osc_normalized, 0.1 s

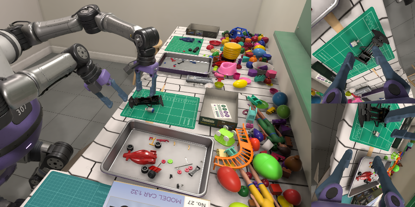R 534 40 98, 53 16 -83, 85 -3 53, 56. L 626 140 91, -1 0 -100, -91 42 1, 48. Camera 757 -616 573, -10 81 -58, 99 13 2

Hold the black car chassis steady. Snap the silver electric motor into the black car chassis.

[0.012, 0.103, -0.019, 0.182, -0.046, -0.192, -0.12, 0.041, -0.041, -0.059, -0.004, 0.000, 0.112, 0.04]
